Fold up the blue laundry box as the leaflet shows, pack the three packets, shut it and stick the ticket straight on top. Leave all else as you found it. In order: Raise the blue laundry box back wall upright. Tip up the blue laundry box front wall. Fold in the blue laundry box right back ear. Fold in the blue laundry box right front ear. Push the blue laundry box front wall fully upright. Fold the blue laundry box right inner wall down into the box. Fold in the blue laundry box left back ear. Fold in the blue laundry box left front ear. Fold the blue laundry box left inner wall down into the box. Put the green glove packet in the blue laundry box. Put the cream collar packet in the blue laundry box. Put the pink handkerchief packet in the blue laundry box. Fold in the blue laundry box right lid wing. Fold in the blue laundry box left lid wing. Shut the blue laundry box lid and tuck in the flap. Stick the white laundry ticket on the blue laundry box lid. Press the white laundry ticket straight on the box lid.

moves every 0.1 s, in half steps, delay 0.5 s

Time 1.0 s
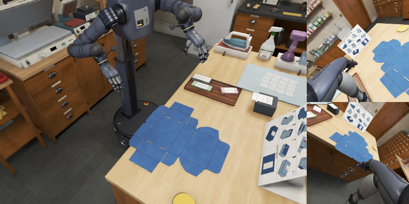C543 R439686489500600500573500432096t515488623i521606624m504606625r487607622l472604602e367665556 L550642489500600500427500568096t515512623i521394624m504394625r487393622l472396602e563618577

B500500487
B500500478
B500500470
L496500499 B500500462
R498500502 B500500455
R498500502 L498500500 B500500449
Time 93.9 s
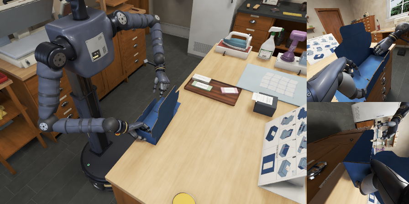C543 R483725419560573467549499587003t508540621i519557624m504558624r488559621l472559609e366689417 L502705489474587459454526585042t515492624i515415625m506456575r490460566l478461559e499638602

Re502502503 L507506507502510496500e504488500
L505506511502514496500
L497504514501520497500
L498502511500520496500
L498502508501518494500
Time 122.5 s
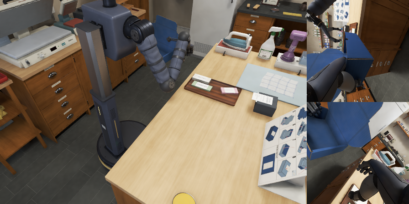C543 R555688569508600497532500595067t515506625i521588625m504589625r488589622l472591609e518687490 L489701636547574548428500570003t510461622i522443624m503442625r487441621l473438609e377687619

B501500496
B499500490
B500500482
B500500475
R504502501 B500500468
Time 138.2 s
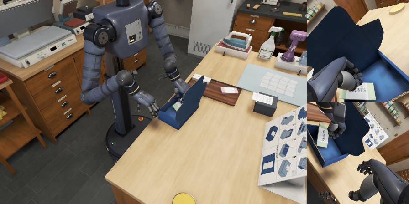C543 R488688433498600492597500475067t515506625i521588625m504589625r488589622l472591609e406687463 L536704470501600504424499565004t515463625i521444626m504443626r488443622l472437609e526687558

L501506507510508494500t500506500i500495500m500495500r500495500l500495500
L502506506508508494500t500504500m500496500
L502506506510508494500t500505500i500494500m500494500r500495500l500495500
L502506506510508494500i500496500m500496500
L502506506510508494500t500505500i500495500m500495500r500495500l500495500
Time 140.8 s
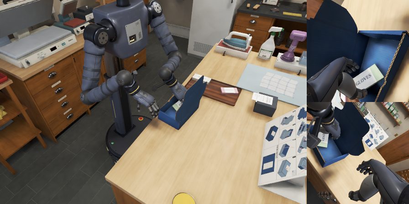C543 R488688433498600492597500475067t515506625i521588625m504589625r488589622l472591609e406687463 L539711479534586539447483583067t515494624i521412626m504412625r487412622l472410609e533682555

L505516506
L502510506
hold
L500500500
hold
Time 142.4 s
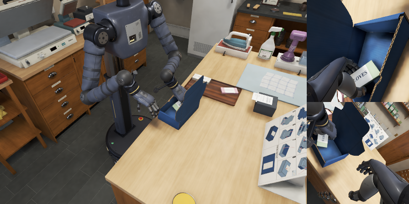C543 R488688433498600492597500475067t515506625i521588625m504589625r488589622l472591609e406687463 L542718482535586537448485584055t515488624i521417626m504419626r487419622l473419609e534684562

Lt501483498i500506499m500504499r500502500l500498500
Lt501483498i500508499m500504499r500502500
Lt501483498i500510499m500505499r500503500l500501500
Lm500506499
Lt500484498
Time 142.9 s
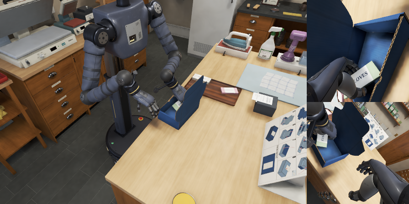C543 R488688433498600492597500475067t515506625i521588625m504589625r488589622l472591609e406687463 L542718482535586537448485584055t515490624i521421626m504419625r487421622l473425609e534684562

Li499510499r500503499
hold
hold
L497490497
L495482491497498503500e505494491
L487486475482488510500
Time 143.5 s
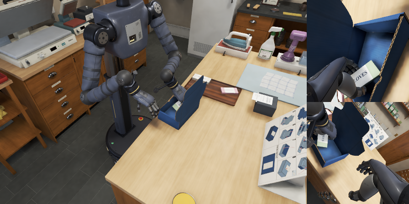C543 R488688433498600492597500475067t515506625i521588625m504589625r488589622l472591609e406687463 L542718482535586537448485584051t516487624i521421625m504421625r487422622l473425609e534684562

L481500461469478519500
L479514463460470523500
L481522469455466524500
L486532478455466524500
L492538484461470522500
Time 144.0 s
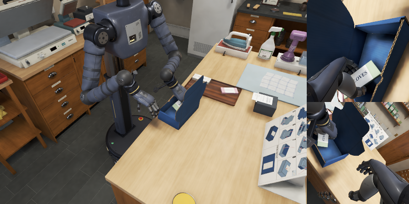C543 R488688433498600492597500475067t515506625i521588625m504589625r488589622l472591609e406687463 L541716481534587536448485584051t516487624i520421625m503422625r487422621l473425609e535684560

L495538491475482513500
L497530497
L500516500
L498506501
hold
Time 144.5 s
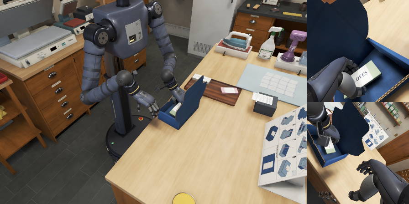C543 R487688433498600492597500475067t515506625i521588625m504589625r488589622l472591609e406687463 L535721471509599508428501569051t516487624i520421625m503422625r487422621l473425609e525689563

hold
L500500500500500500500
hold
hold
hold
Lt499486499i500508499m501504500r501502500
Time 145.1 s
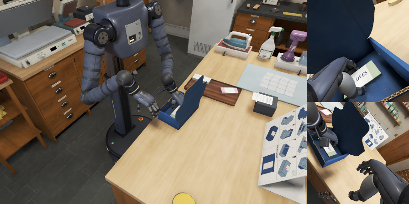C543 R487688433498600492597500475067t515506625i521588625m504589625r488589622l472591609e406687463 L534727470502600497423504563051t516487624i520421626m503422625r487422621l473425609e522691567

Lt499494500i500503500m500502500r500501500
Lt500501500i500499500m500499500r500499500l500499500
Lt500502500i500498500m500498500r500498500l500498500
Lt500503500i500497500m500497500r500497500l500496500
Lt500504500i500496500m500496500r500496500l500495500
Lt500506500i500494500m500494500r500493500l501490500
Lt499506500
hold
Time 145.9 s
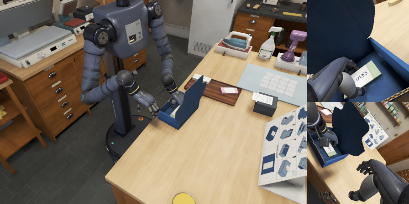C543 R488688433498600492597500475067t515506625i521588625m504589625r488589622l472591609e406687463 L534727470502600497423504563052t516488625i521421626m504421625r487421621l473425609e522691567

Ll500499500
Ll499498500
hold
Lt499500500
Lt499499499
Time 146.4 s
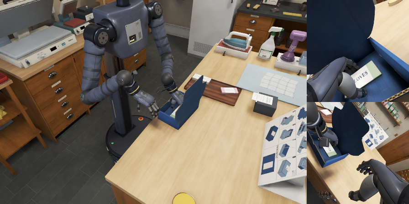C543 R488688433498600492597500475067t515506625i521588625m504589625r488589622l472591609e406687463 L534727470502600497423504563065t516494625i521414626m504414625r487414621l473414609e522691567

hold
L500498500t500498500
L500464500
L501420502502502499500
L500394500
L500392503t500499500i500501500m500501500r500501500l500501500e520482468
L514424532501512502500t500496500
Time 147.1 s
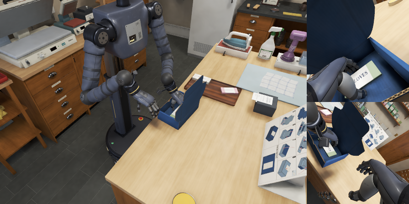C543 R488688433498600492597500475067t515506625i521588625m504589625r488589622l472591609e406687463 L534727470502600497423503563066t514494624i521413626m504413625r487413621l472411609e522691567

L535466570501528502500t500499500e560494572
L546492592500536500500e571490613
L548498598500538500500e564480623
L545498598501538502500
L544496593501538502500
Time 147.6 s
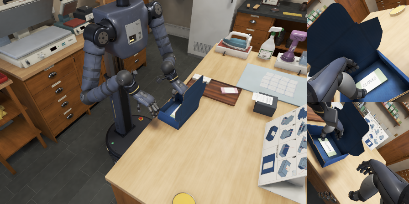C543 R487688433498600492597500475067t515506625i521588625m504589625r488589622l472591609e406687463 L535704471503600497424504565065t515493624i521413626m504414625r487413621l473412609e524689562

L543496592501538502500
L544496593501538502500
L547498594501538502500
L550504591500540500500
L554512586501546502500
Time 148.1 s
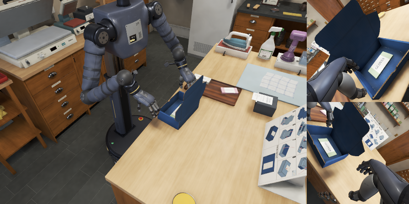C543 R488688433498600492597500475067t515506625i521588625m504589625r488589622l472591609e406687463 L547702495502600497449503586063t515492624i521414626m504414625r487414621l472412609e540685589

L557518580501556502500
L562524574501560502500
L566528570501560502500
L563530569500556503500
L559532573498552501500
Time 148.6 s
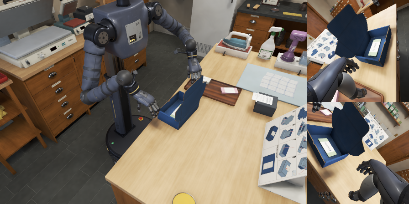C543 R488688433498600492597500475067t515506625i521588625m504589625r488589622l472591609e406687463 L559702520501600498485502599063t515492624i521414626m504414625r487414621l472412609e550666621

L554536577500542500500
L551538577500530500500
L535528554500518500500
L514512522
hold
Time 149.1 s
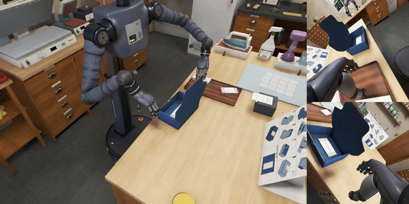C543 R488688433498600492597500475067t515506625i521588625m504589625r488589622l472591609e406687463 L576709540499600499536502593063t515492624i521414626m504414625r487414621l472412609e555649632

hold
hold
L501520502
L502540506502502499500
L501538504
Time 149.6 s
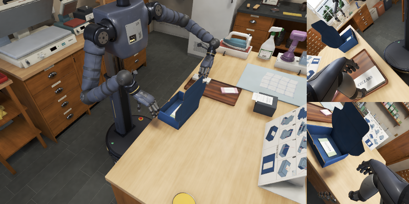C543 R488688433498600492597500475067t515506625i521588625m504589625r488589622l472591609e406687463 L585716554498600498553502585063t515492624i521414626m504414625r487414621l472412609e555649632

L500524500
L495512494
L491502489
L491498486
L493500485
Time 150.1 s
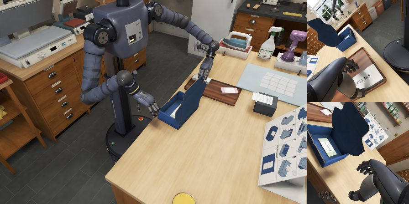C543 R488688433498600492597500475067t515506625i521588625m504589625r488589622l472591609e406687463 L586721554499600499554501584063t515492624i521414626m504414625r487414621l472412609e554651631

L493500485
L491498486
L496498495
L500500503
L502510506
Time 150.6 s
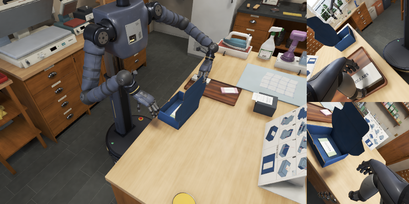C543 R488688433498600492597500475067t515506625i521588625m504589625r488589622l472591609e406687463 L584723552499600499554501584063t515492624i521414626m504414625r487414621l472412609e554653630

L500518503
L500516500
hold
hold
hold
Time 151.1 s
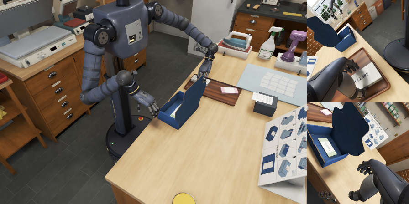C543 R488688433498600492597500475067t515506625i521588625m504589625r488589622l472591609e406687463 L583723550499600499554501584063t515492624i521414626m504414625r487414621l472412609e554654629

hold
Lt500496500i500503500m500504500r500504500l500504500
Lt500495500i500504500m500505500r500505500l500505500
Lt500495500i500504500m500505500r500505500l500504500
Lt500495500i500504500m500505500r500505500l500504500
Lt500501500i500505500m501500500r500505500l500504500
Lm500499500r501500500l500504500
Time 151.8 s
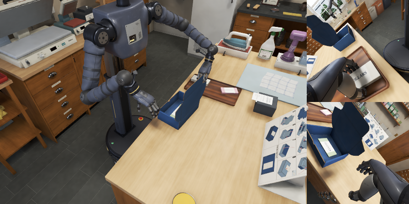C543 R488688433498600492597500475067t515506625i521588625m504589625r488589622l472591609e406687463 L583725550499600499554501584063t515492624i521414626m504414625r487414621l472412609e554655628

Lt500496500i500501500m500501500r501500500l500503500
Lt500488499i500502499m500503499
Lt501482498i500505499m500505499r500502500
hold
Li500508499m500506499l500502500
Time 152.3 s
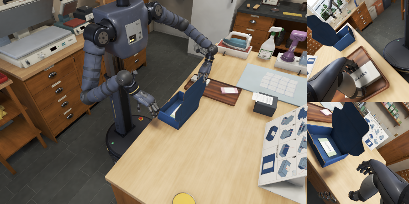C543 R488688433498600492597500475067t515506625i521588625m504589625r488589622l472591609e406687463 L583725550499600499554501584056t515490624i521419626m504419625r487420622l473419609e554655628

Li500509499
hold
Lt500485499
hold
hold
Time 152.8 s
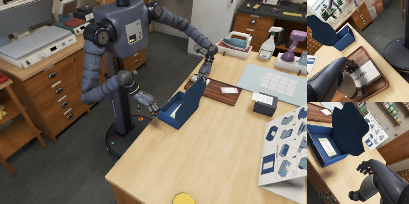C543 R488688433498600492597500475067t515506625i521588625m504589625r488589622l472591609e406687463 L583725550499600499554501584053t516487624i521419625m504419625r488419622l473422609e554655628

L500474500
L496450495500494500500
L478438474500472500500
L458438449500448500500
L447440437500438500500
L445444434500438500500t499485498i500508500r500503500e496488514
